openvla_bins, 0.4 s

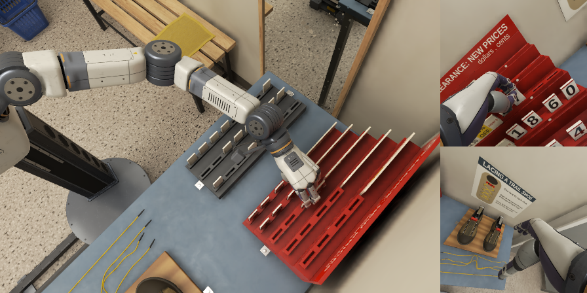R -412 257 481, 13 36 92, 56 75 -37, 96, tips 15 -12 123, 21 106 124, 4 106 125, -13 107 122, -28 104 102. L 211 125 836, 36 62 70, -46 -53 71, 0, tips 20 -60 114, 22 -73 128, 3 -68 128, -9 -33 67, -20 -33 62. Base. Camera 990, -13 -36 -92

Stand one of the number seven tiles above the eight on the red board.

128 128 128 128 128 128 255 128 128 128 128 128 128 128 128 128 128 128 128 128 128 128 128 129 131 128 128 128 0 128 128 128 128 128 128 128 128 128 128 128 128 128 128 128 128 128 128
